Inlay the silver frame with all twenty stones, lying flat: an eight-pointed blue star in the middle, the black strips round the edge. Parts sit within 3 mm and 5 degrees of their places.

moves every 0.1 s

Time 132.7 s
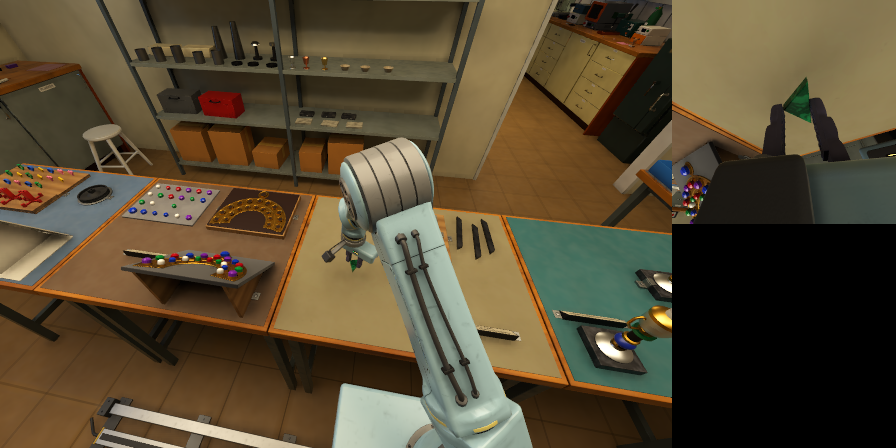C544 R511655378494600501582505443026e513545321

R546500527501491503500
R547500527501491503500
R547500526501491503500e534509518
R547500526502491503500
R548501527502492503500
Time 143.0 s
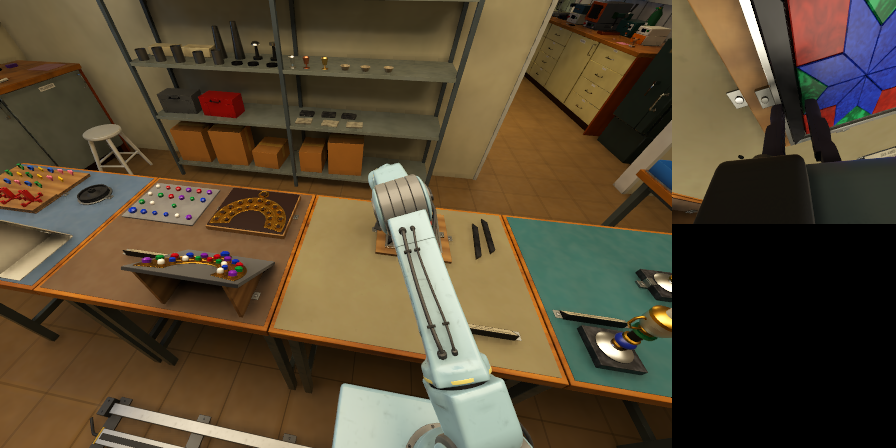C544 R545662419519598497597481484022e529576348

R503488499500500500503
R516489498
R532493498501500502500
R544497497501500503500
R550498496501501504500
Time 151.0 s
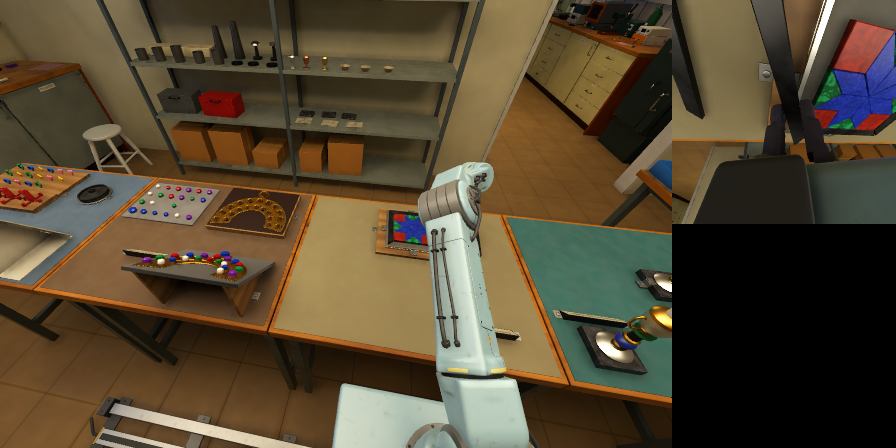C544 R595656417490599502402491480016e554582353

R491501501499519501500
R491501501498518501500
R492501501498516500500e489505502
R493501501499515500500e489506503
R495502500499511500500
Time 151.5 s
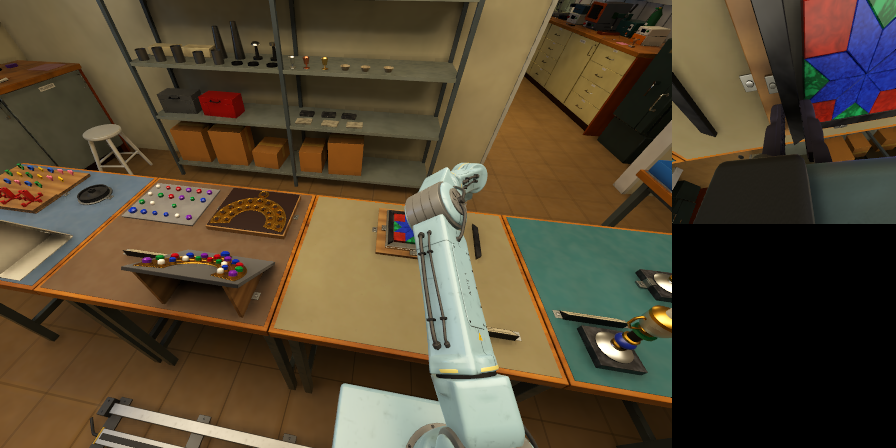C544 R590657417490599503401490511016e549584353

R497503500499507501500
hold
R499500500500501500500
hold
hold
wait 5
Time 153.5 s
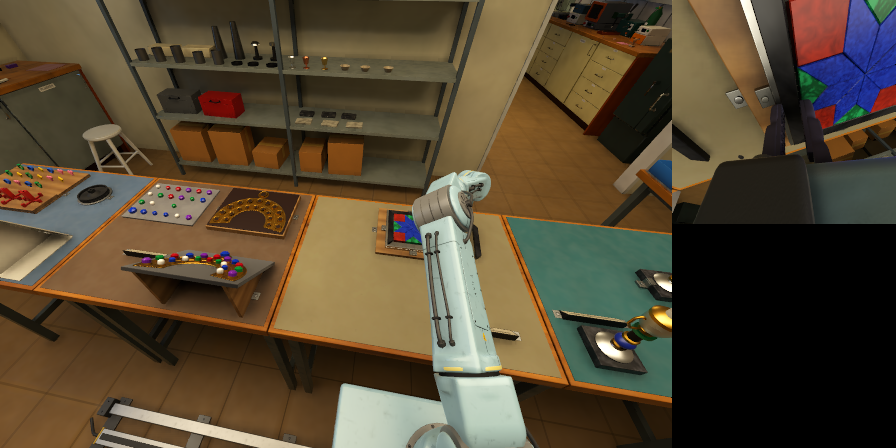C544 R588662418476597505404475515017e553586354

R500502500501500504505
hold
hold
hold
hold
R500495500
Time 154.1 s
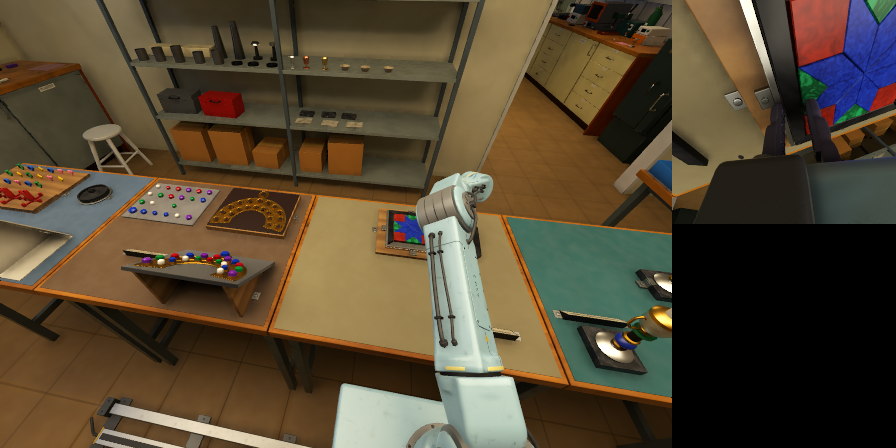C544 R589662418474596506405473515022e555587354

R503491499
R514489497499501497503
R527491495498502494500
R539494493497503492500
R546497492497504491500
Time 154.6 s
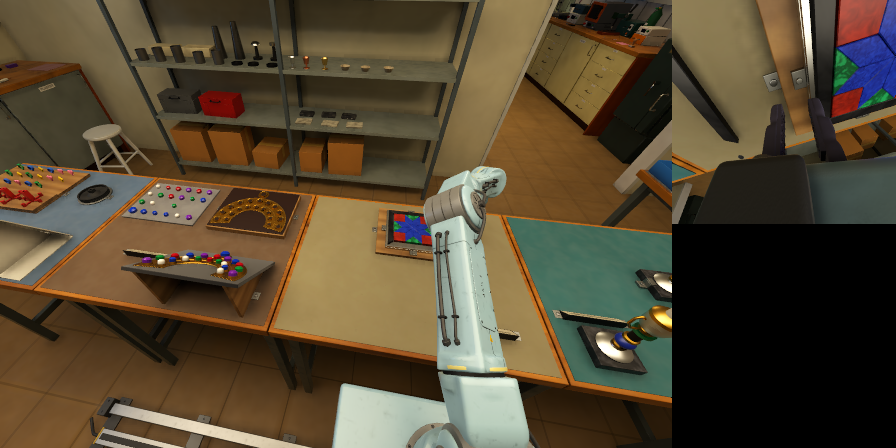C544 R602658415483598504403482519025e558586353

R549500491498505491500
R547502491498504491500
R541505492498503491500
R534507494499503492500
R522507496499502495500
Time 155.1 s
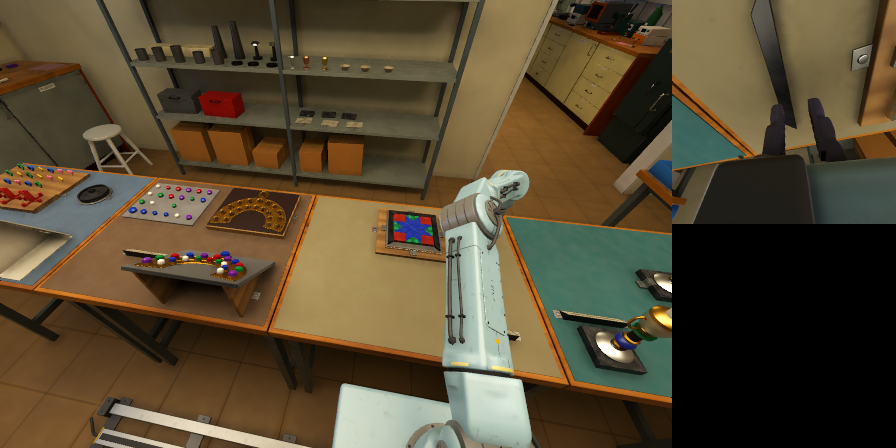C544 R624660411498600501404498526025e569591353

R512507498
R505504499500500499500
hold
hold
hold
hold
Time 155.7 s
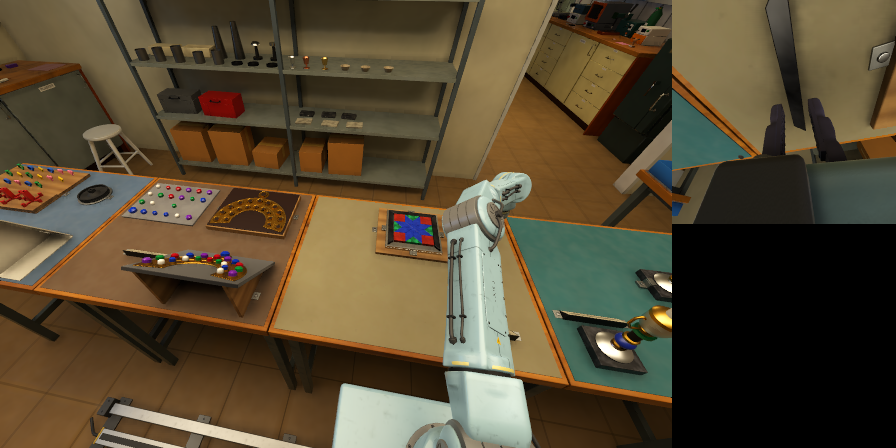C544 R626661411500600501404499526025e570593353

R500506501
R500512501
R500513501
R499510500
R499507500
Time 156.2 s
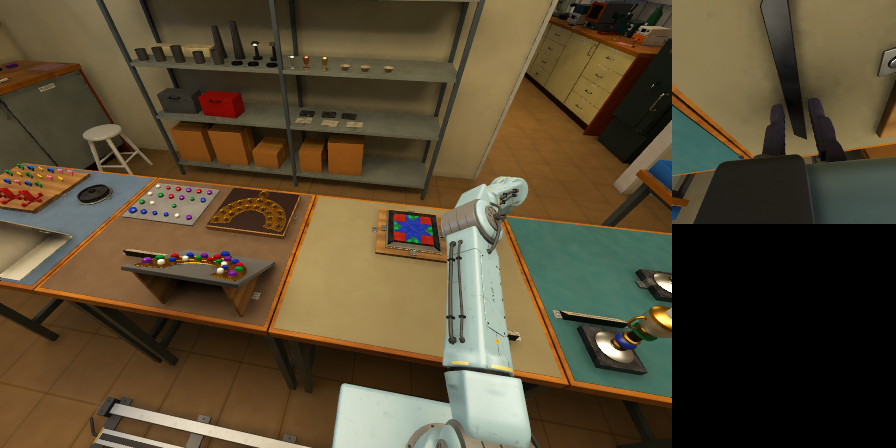C544 R626666411500600501404499526025e571596354

R498504501
hold
hold
R500500500500500500475
hold
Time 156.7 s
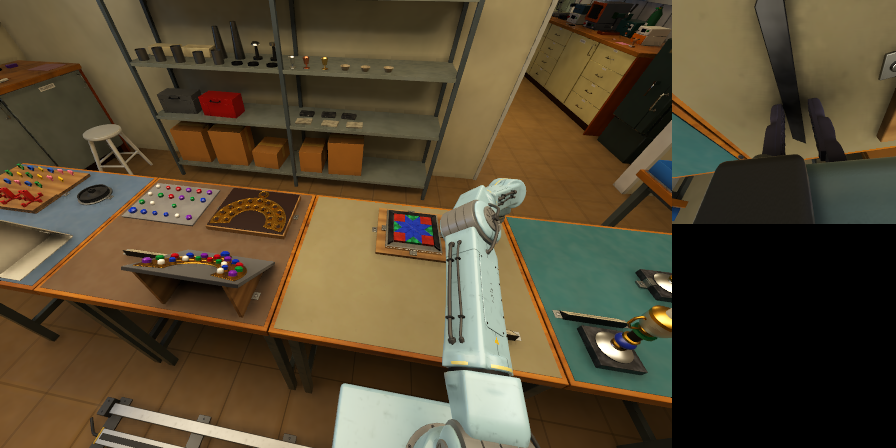C544 R625667412500600501404499526024e570596354

hold
hold
hold
hold
R500494500
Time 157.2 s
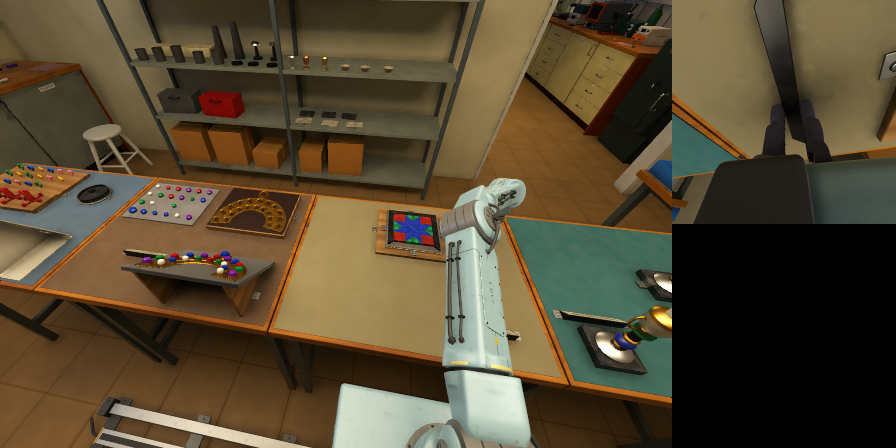C544 R625667412500600501404499526016e570596354

R498487499500498499500
R491481498501493499500
R483481498501488500500
R478484497500485500500
R477488496500483500500
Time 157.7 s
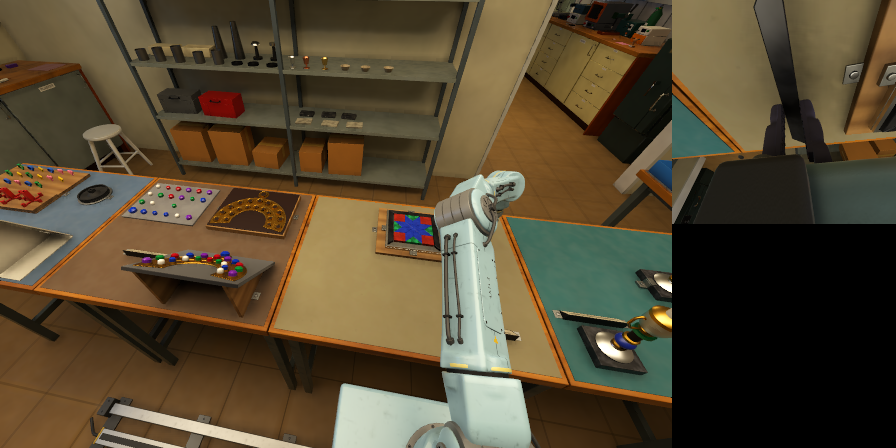C544 R619659410500600502401500510016e563587353

R475491496501482500500e477481497
R475493496501481499500
R475496496500481499500
R476497496500482500500
R475498496501482500500
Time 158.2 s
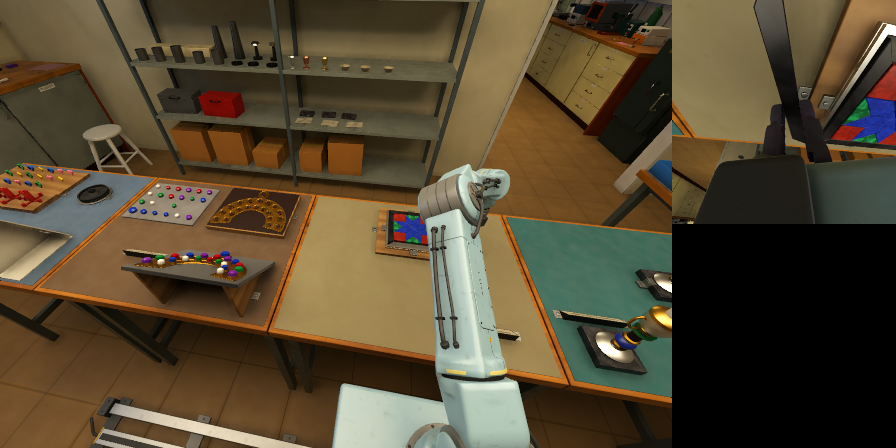C544 R605655408500600504403501476016e552577351

R475499496501481499500
R474500496500482499500
R476500496500482499500
R475500496501481499500
R475499496501482499500
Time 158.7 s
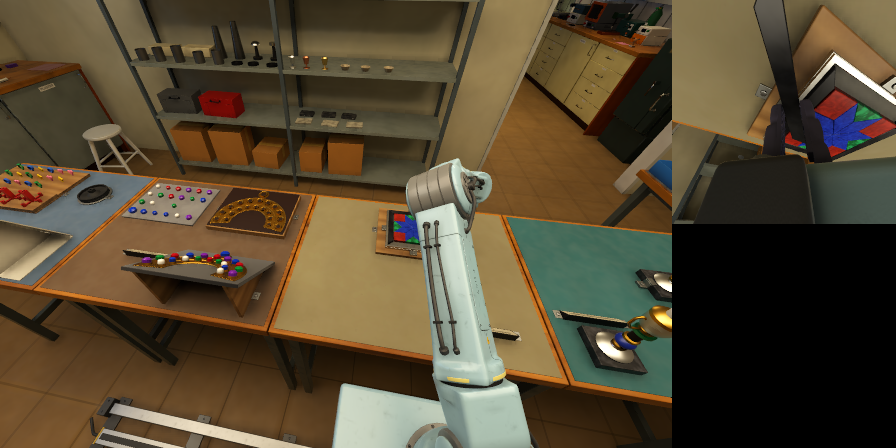C544 R592655406501600506418504443016e544569347

R474499496500482499500
R475499496500482499500
R475500496500481499500
R476500496501482499500
R475500496501482499500
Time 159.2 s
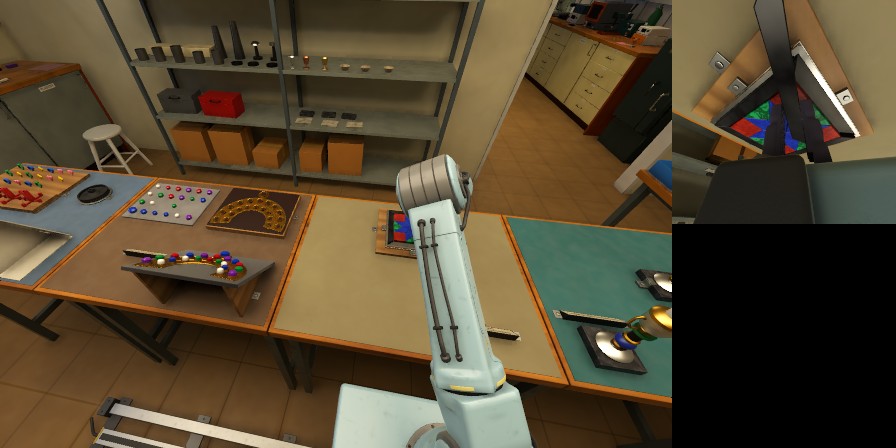C544 R578656403501600508442507419016e538562343

R475500496500482499500
R475501496500482499500
R475501496501482499500
R478501496501483498500
R480503497500485498500
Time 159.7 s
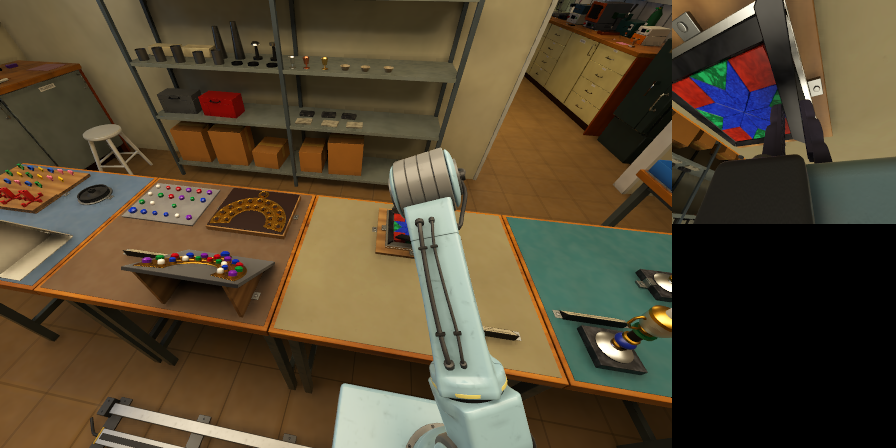C544 R566656401500600509470509405016e533557339

R485503498500489499500
R492503499500494500500
R496502499500497500500
hold
hold
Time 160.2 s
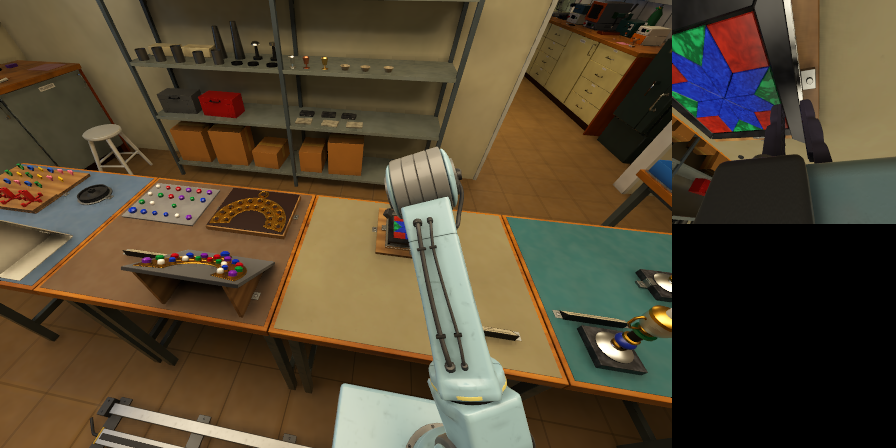C544 R560657400501600509484509402016e532557338

hold
hold
R500503500
R501506501
R501506501
R500505501
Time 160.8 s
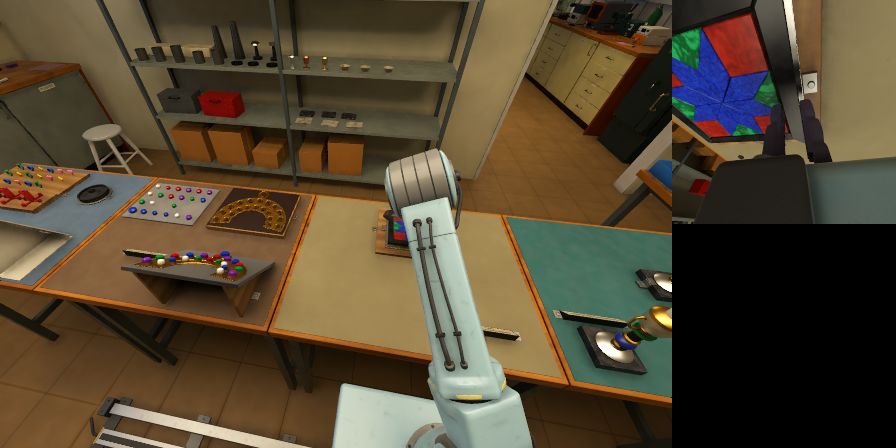C544 R560660401501600509484509402016e532558339

R500503502
R501501503501500500500
R501501501505500499500
R500502499509500498500
R499502499509500499500
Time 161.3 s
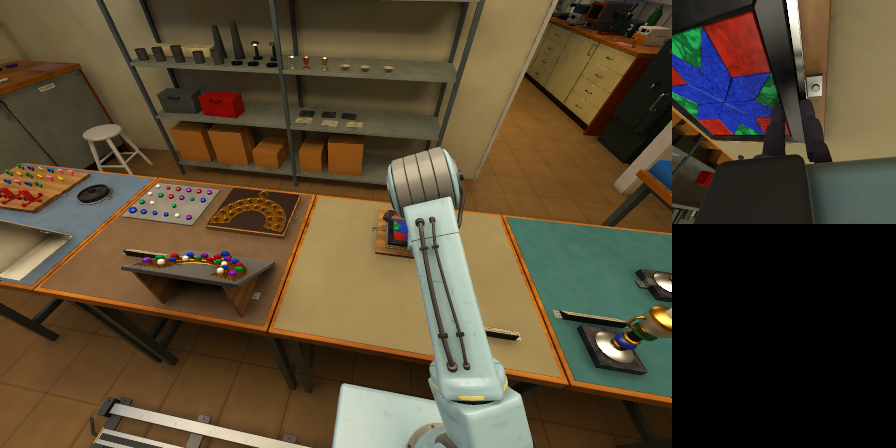C544 R560661401502598518484518403016e532557338

R500502499507500499510
R501501500504500499504
hold
hold
hold
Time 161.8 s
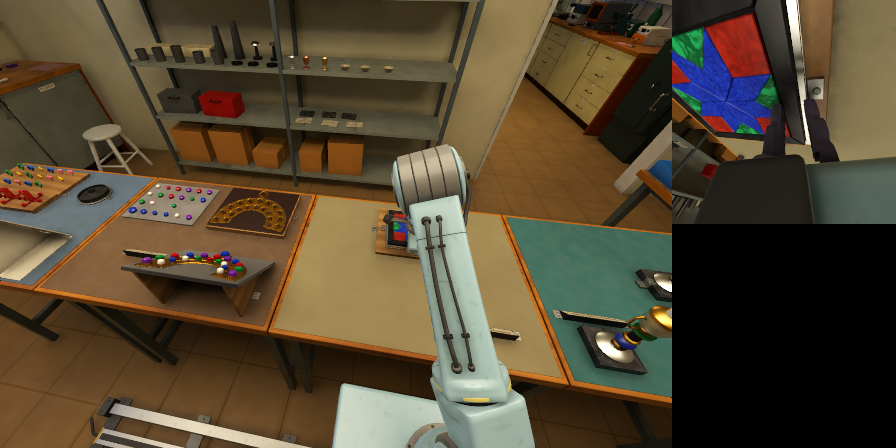C544 R561661401503597523485523404021e534555337

R500500502
R500500504
R500500503
R500500502
hold
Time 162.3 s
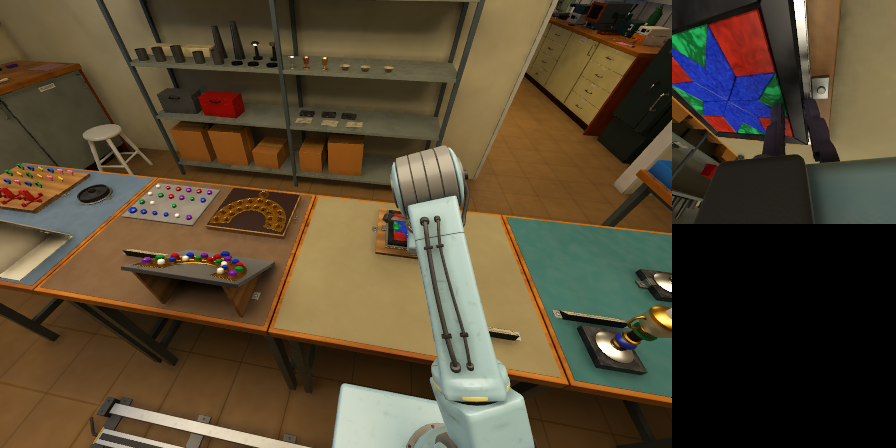C544 R561661402503597523485523404021e533556338

hold
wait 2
R501493501
R501485501500500500540
R500472501499500500540
R500462503498500501540
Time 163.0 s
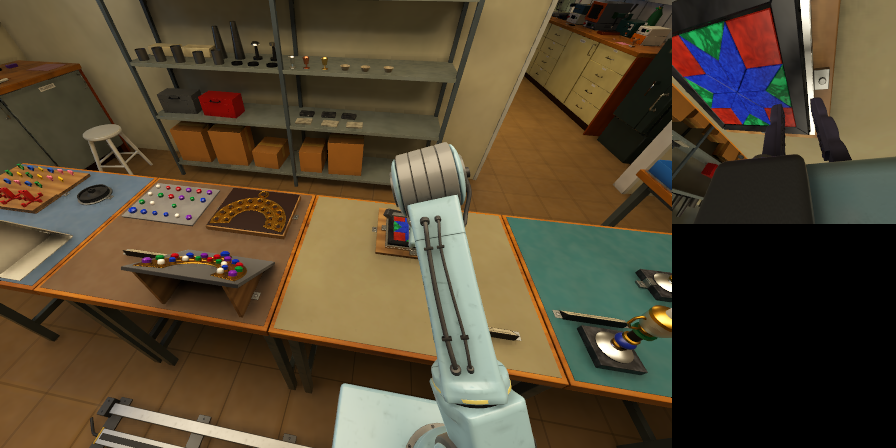C544 R561655403503597522485523404033e532553335

R501453509495500501539
R503451515492500501500
R503457520489500501500
R504468521487500502500
R503480518489500501500
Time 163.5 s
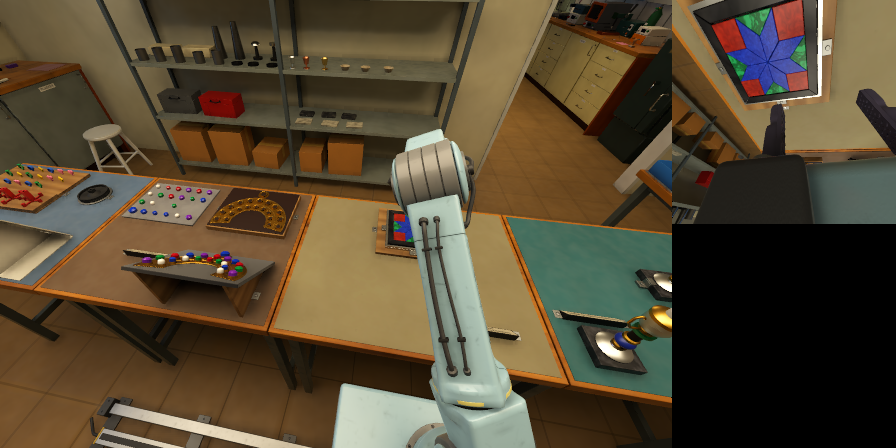C544 R562631411501600507484507401072e534553336

R502491512493500501500
R501497505
R501500502499500500500
R500501500
hold
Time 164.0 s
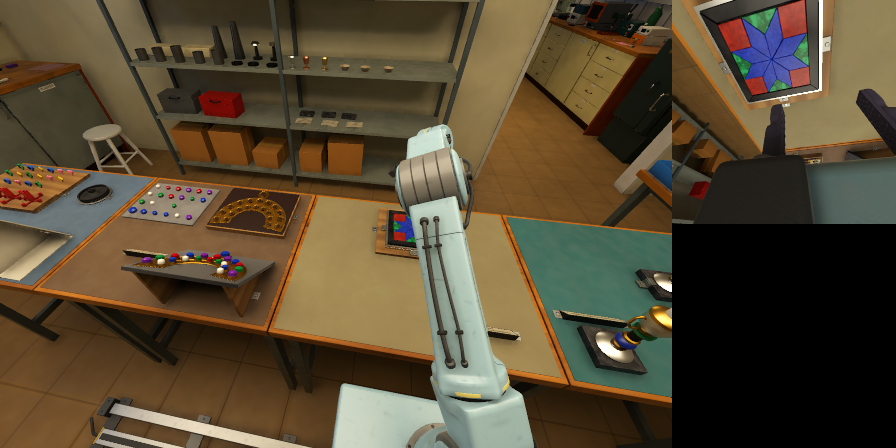C544 R563629414500600500484500401072e536558340

hold
hold
hold
hold
hold
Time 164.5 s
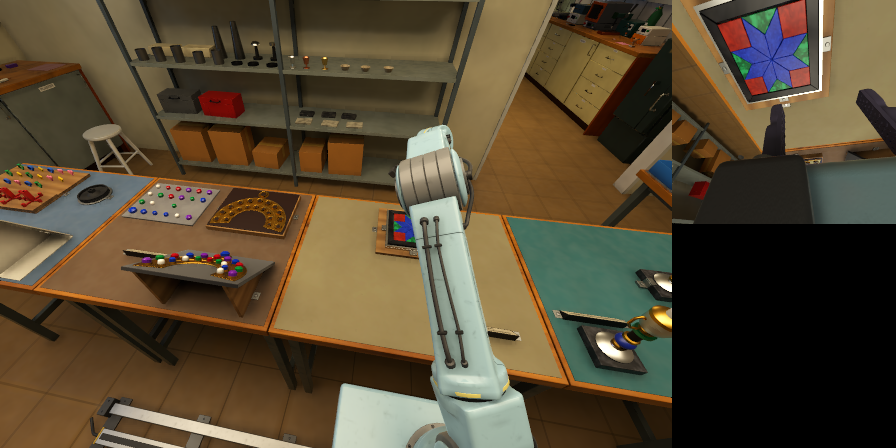C544 R563629414500600500484500401072e536557340

hold
hold
hold
hold
hold
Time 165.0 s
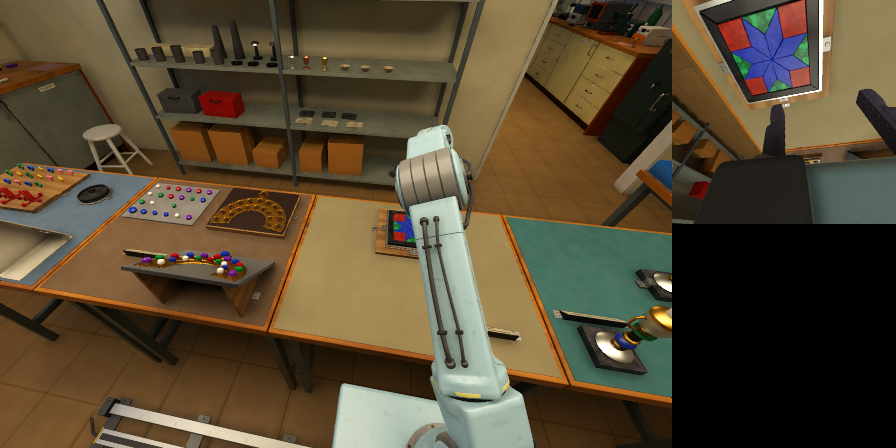C544 R563629414500600500484500401072e536557339

done
